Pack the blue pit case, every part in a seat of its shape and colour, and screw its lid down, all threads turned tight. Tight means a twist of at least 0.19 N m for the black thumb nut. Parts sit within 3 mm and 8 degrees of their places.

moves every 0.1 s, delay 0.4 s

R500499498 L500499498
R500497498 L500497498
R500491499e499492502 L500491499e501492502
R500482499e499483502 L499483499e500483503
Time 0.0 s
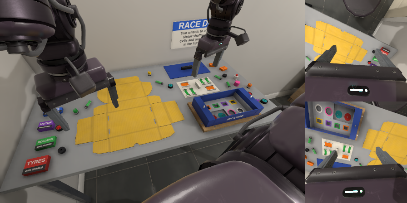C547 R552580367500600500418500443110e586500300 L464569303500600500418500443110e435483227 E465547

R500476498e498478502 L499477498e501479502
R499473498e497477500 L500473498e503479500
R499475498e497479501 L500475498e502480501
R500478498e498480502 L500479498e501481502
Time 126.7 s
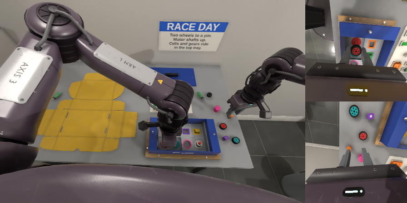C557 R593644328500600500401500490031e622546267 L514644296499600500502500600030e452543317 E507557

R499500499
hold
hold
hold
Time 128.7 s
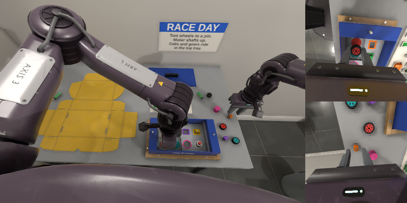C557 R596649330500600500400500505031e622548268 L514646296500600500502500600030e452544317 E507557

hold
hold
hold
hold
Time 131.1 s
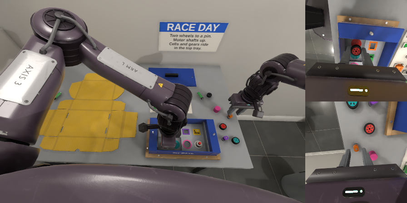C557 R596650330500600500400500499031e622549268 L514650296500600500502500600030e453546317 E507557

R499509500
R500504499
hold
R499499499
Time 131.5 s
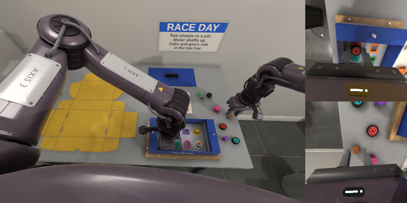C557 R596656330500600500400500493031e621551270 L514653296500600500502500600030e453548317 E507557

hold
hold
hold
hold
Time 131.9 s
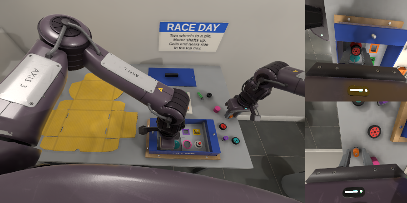C557 R599658328500600500400500493031e622552268 L516653294500600500503500600030e455549316 E507557

hold
hold
hold
hold
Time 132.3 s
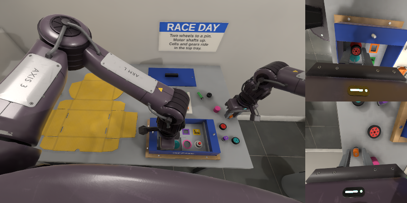C557 R596658330500600500400500492031e620551270 L514652296500600500502500600030e453548317 E507557

hold
hold
hold
hold
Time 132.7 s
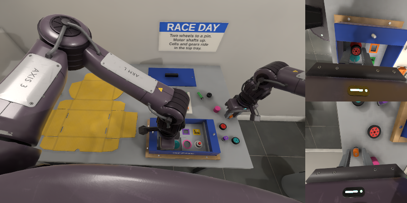C557 R596657330500600500400500492031e620551270 L514652296500600500502500600030e453548317 E507557

hold
hold
hold
hold
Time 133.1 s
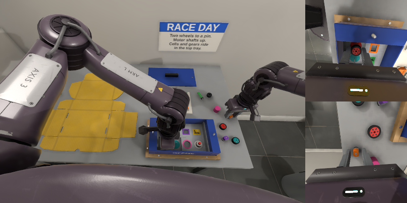C557 R596657330500600500400500492031e620551270 L514652296500600500502500600030e453548317 E507557

hold
hold
hold
hold
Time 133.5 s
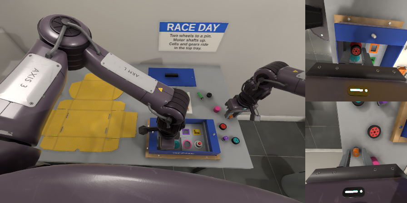C557 R596657330500600500400500493031e620551270 L514652296500600500502500600030e453548317 E507557

hold
hold
hold
hold
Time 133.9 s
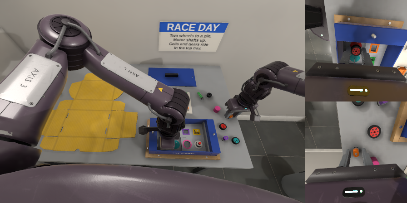C557 R596657330500600500400500493031e620551270 L514652296500600500502500600030e453548317 E507557

hold
hold
hold
hold
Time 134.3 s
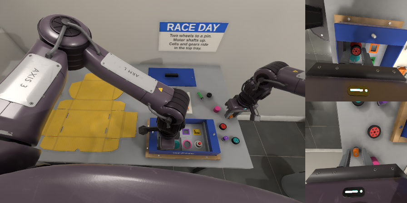C557 R596657330500600500400500493031e620551270 L514652296500600500502500600030e453548317 E507557

hold
hold
hold
hold
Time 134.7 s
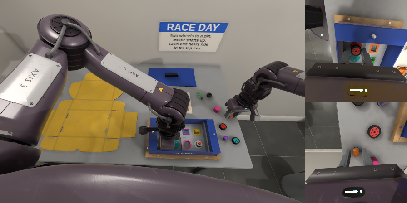C557 R596657330500600500400500493031e620551270 L514652296500600500502500600030e453548317 E507557

hold
hold
hold
hold
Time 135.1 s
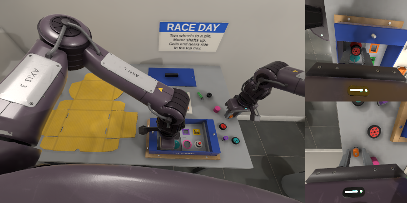C557 R596657330500600500400500492031e620551270 L514652296500600500502500600030e453548317 E507557

hold
hold
hold
R499499499500500500469 L499504499
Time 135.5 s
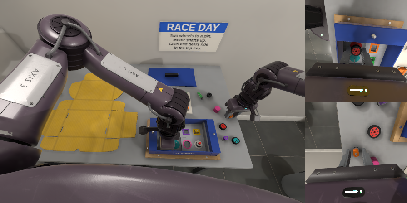C557 R596657330500600500400500492031e620551270 L514652296500600500502500600030e453548317 E507557

L499508499e503503500
L499510499e505504500
L499510499
L499509499
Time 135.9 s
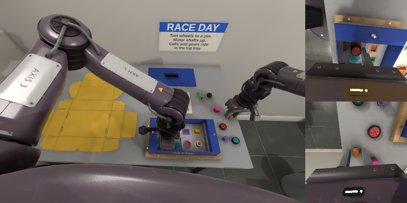C557 R596657330500600500400500493031e620551270 L514653296500600500502500600030e453548317 E507557

L499506499500500500510
L499503499500500500507
hold
hold
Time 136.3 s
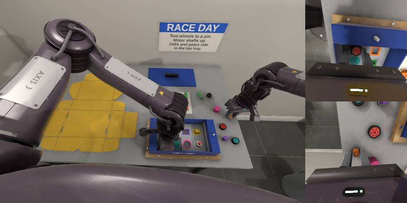C557 R596658330500600500400500492014e620552271 L514658296500600500502500600030e454551317 E507557

hold
hold
R499498499 L499498499
R499496499 L499492499
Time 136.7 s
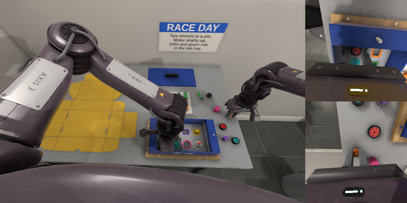C557 R596658330500600500400500492014e620551270 L514659295500600500502500600037e455551317 E507557

R499493499 L498484499
R499487499500498500500 L498471500500497500500
R498482499500495500500 L495461501500494500500
R493478497500492500500 L485458505500492500500e478472499
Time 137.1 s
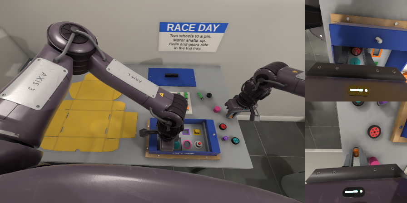C557 R596658330500600500400500492014e620551270 L514658295500600500502500600037e454551317 E507557

R487475496500489500500e500488499 L472461511500491500493e463474498
R481475495500487500500e498487502 L461473517500491500500e452483496
R476478494500486500500 L453486520499490500500e448489492
R472483494500485500500 L449494522499490500500
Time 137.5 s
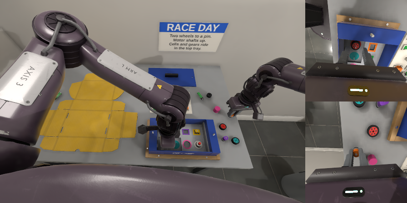C557 R598653328500600500401500488014e623550266 L514646295500600500497500600037e450542316 E507557

R470486493500485500500 L449498522500490500500
R470488492500486500500 L450501522501490501500
R470490491500486500500 L450502522501491501500
R468493492500486500500 L450503522500491500500e456502475
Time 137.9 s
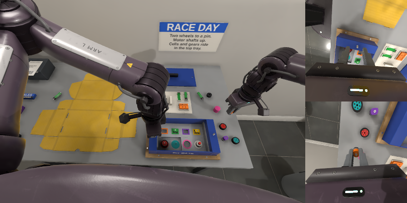C557 R587642328500600500405500468014e621544269 L494634304501600500481500598030e424535313 E507557

R468494492500486500500 L449504521500490500500e460502473
R468495492500486500500 L449504522500490501500
R468496492500485500500e486495517 L450505522500490501500
R468498491499485500500e485496518 L450505522500490500500
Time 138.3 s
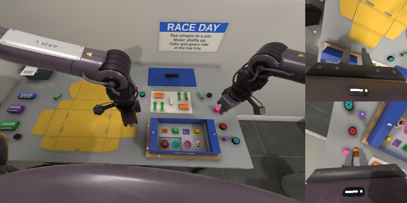C557 R573637324500600500416500445014e619542273 L470635315500600500465500594030e403536303 E507557

R468499491500486501500e484497517 L450506522501490500500
R468500491500486501500 L451506521501490501500
R469500492500486500500 L451506521500491501500
R469501492500486500500 L451506522500491500500
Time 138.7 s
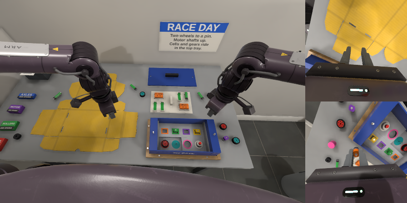C557 R561635321501600500429500430014e613540280 L451637324500600500453500588030e389539291 E507557

R469502492500486500500 L451506522500490500500
R468503492500486501500 L452506521500490501500e497501496
R469504491500486501500 L452506521501490501500e499503499
R470505491500486500500 L452506522501490501500e502507504
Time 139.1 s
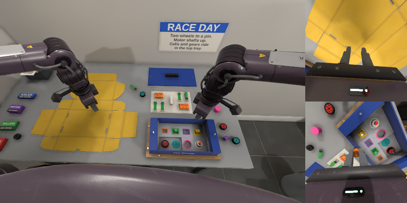C557 R546631316500600500447500415014e607535285 L427636336501600500440501580030e383538284 E507557

R470506492500486500500 L452507521500490501500
R471507492500485500500 L452506521500491500500
R472509492501486501500e472503513 L452506522501491500500
R476510494501488501500 L452506521501490501500e513511519
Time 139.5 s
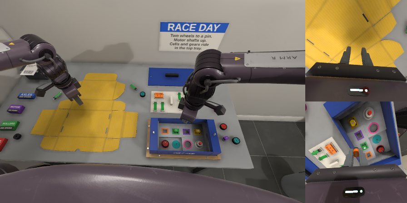C557 R532633313500600500466500406014e597536292 L406639346500600500429500570030e382540282 E507557

R482511494500490500500 L455506520500490501500e517514524
R489510496500492500500 L464505515500492501500e518511525
R495508498500495500500 L473501513501495501500
R498505498500497501500 L483500507501497501500
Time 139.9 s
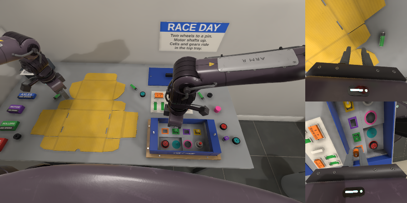C557 R519643313500600500485500401014e584543301 L385648356501600500420501560030e384549289 E507557

R500504497 L491501502501498501500
R501501499500499500500 L496499500
hold
hold
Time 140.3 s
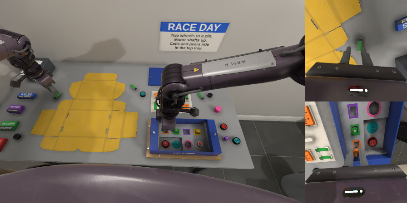C557 R514647311500600500496500400014e580545302 L369651364500600500414500551030e391552297 E507557

hold
hold
L502498498
R502499498 L503498497
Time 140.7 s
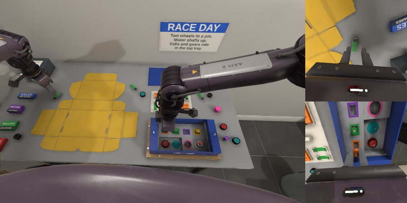C557 R514648312500600500497500400014e580546302 L368651364500600500414500550030e391553297 E507557

L503498497
hold
L501498498
hold
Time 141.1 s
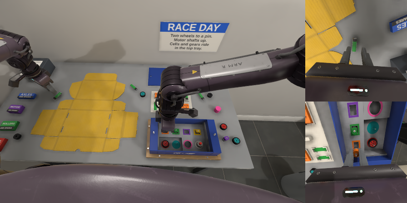C557 R514648312500600500497500400014e580546302 L368651364500600500414500550030e391553297 E507557

hold
hold
hold
hold
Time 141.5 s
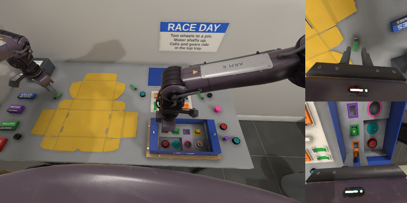C557 R514648312500600500497500400014e580546302 L369651364500600500414500550030e391553297 E507557

hold
hold
hold
hold
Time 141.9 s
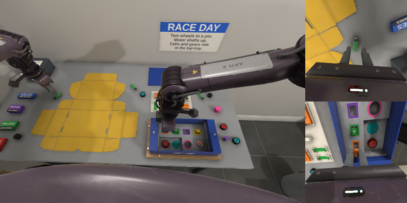C557 R514648311500600500497500400014e580546302 L368651364500600500414500550030e391553297 E507557

hold
hold
hold
hold
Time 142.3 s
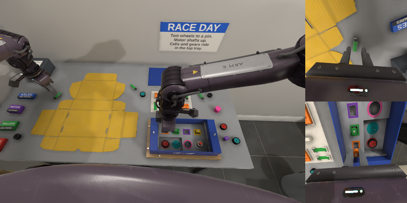C557 R514648311500600500497500400014e580546302 L368651364500600500414500550030e391553297 E507557

hold
hold
hold
hold
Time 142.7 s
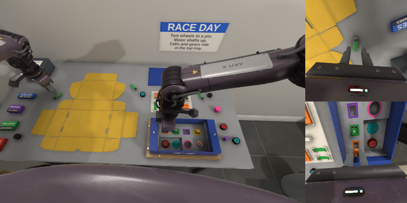C557 R514648311500600500497500400014e580546302 L368651364500600500414500550030e391553297 E507557

hold
hold
hold
hold
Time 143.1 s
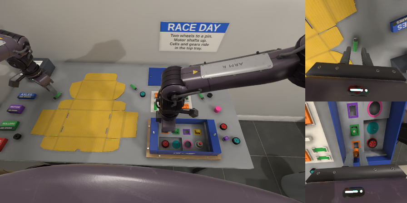C557 R514648311500600500497500400014e580546302 L368651364500600500414500550030e391553297 E507557

hold
hold
hold
hold
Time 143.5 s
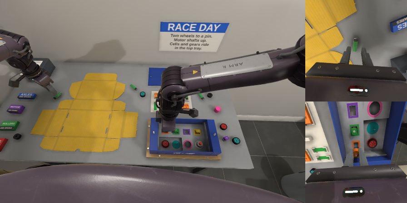C557 R514648311500600500497500400014e580546302 L368651364500600500414500550030e391553297 E507557

hold
hold
hold
hold
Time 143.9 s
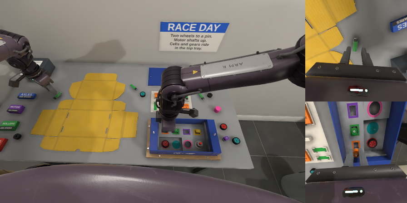C557 R514648311500600500497500400014e580546302 L368651364500600500414500550030e391553297 E507557

hold
hold
hold
hold
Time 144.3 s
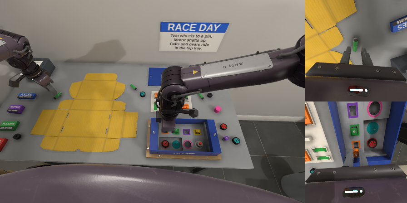C557 R514648311500600500497500400014e580546302 L368651364500600500414500550030e391553297 E507557

hold
R502506499 L502504498
R504513499 L503510497500499500500
R503516498 L503517497
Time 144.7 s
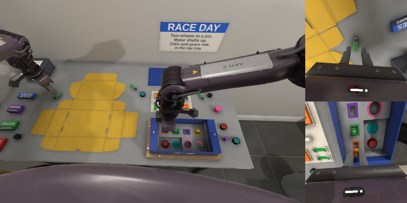C557 R514648311500600500497500400014e580546302 L368651364500600500414500550030e391553297 E507557

R501515499501500500500 L503520498500499500500
R501512499 L503517498
R501507499 L501510498
L501503498
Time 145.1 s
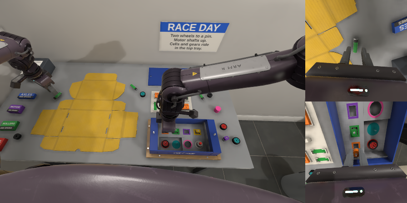C557 R517646309500600500496500400014e582543300 L371649362500600500413500550030e393549296 E507557

R501500498
hold
hold
hold
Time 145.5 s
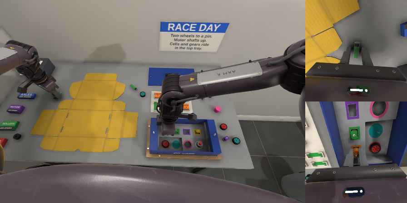C557 R515656311500600500497500400014e579551302 L369661363500600500413500549030e393559299 E507557

hold
hold
hold
hold
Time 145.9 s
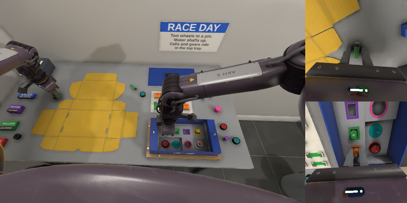C557 R515656311500600500497500400014e579551303 L369661363500600500413500549030e393559299 E507557

hold
L501499498
hold
hold
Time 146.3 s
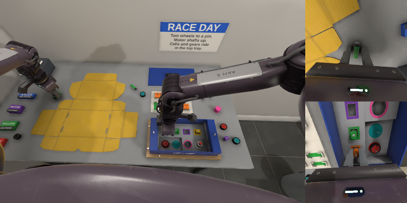C557 R515656311500600500497500400014e579551303 L369661363500600500413500549030e393559299 E507557

hold
hold
hold
hold
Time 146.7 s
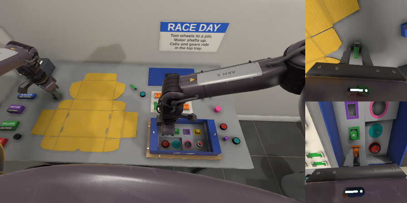C557 R515656311500600500497500400014e579551303 L369661363500600500413500549030e393559299 E507557

hold
hold
hold
hold
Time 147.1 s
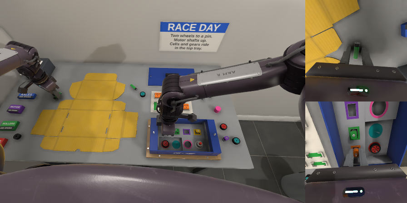C557 R515656311500600500497500400014e579551303 L369661363500600500413500549030e393559299 E507557

hold
hold
hold
hold
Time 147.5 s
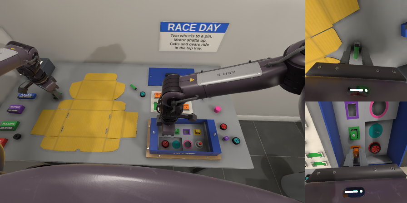C557 R515656311500600500497500400014e579551303 L369661363500600500413500549030e393559299 E507557

hold
hold
hold
hold
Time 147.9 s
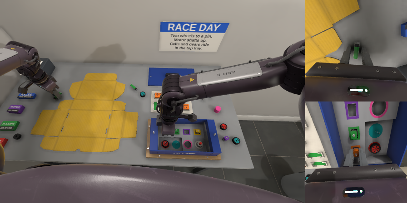C557 R515656311500600500497500400014e579551303 L369661363500600500413500549030e393559299 E507557

hold
hold
hold
hold
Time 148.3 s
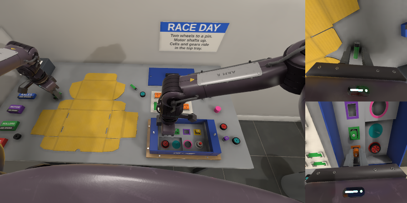C557 R515656311500600500497500400014e579551303 L369661363500600500413500549030e393559299 E507557

hold
hold
hold
R501503499 L501498498500500500471
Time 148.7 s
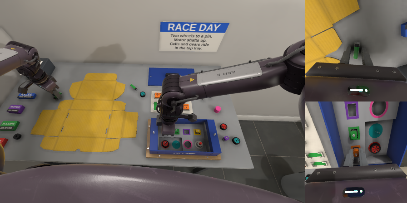C557 R515656311500600500497500400014e579551303 L369661363500600500413500549030e393559299 E507557

R501506499500500500510
R501504499500500500509
hold
hold
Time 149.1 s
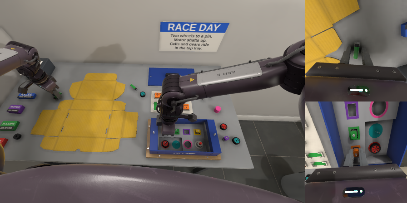C557 R515657311500600500497500400014e579551303 L369661363500600500413500549030e393559299 E507557

hold
hold
L502498498
R500496499 L502492498500501500500
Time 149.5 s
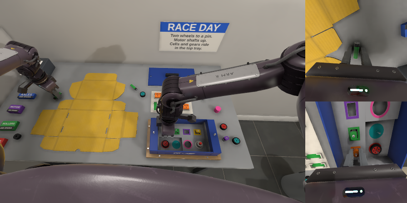C557 R515658311500600500497500400023e579552303 L369661363500600500413500549013e393559299 E507557

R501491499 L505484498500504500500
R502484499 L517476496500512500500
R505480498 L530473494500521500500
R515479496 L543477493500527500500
